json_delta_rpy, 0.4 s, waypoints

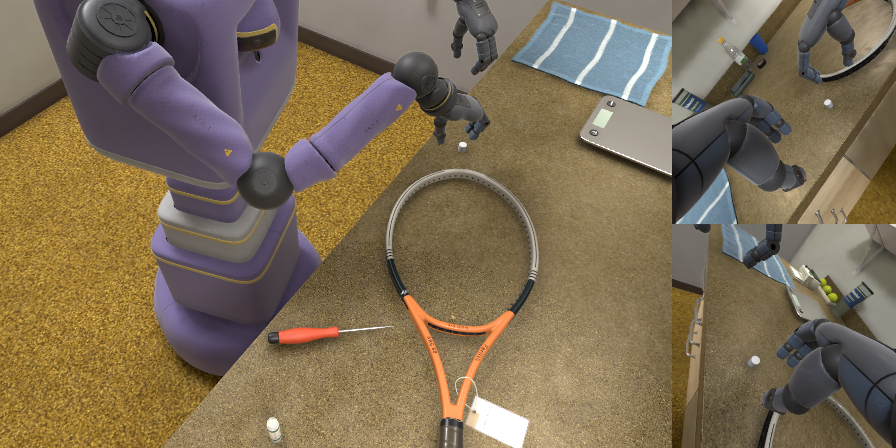R 587 -43 74, 4 6 -100, 84 53 7, 44, tips 16 10 106, 26 70 106, 7 70 106. L 572 130 120, 0 0 -100, -81 59 0, 44, tips 17 -10 106, 26 -70 107, 7 -70 107. Camera 606 -848 777, -19 59 -78, 95 30 0

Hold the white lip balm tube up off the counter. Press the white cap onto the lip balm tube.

{"right": {"position": {"x": -44.6, "y": -114.4, "z": 42.0}, "rotation": {"roll": 14.2, "pitch": -4.9, "yaw": -21.2}, "grip": 0.54, "thumb": {"thumb_x": 0.0, "thumb_y": -0.4, "thumb_z": 0.0}, "index": {"index_x": 0.0, "index_y": 0.3, "index_z": 0.0}, "middle": {"middle_x": 0.0, "middle_y": 0.3, "middle_z": 0.0}}, "left": {"position": {"x": 11.5, "y": -53.7, "z": -13.3}, "grip": 0.54, "thumb": {"thumb_x": 0.1, "thumb_y": 0.4, "thumb_z": 0.0}, "index": {"index_x": 0.0, "index_y": -0.2, "index_z": 0.0}, "middle": {"middle_x": 0.0, "middle_y": -0.2, "middle_z": 0.0}}}
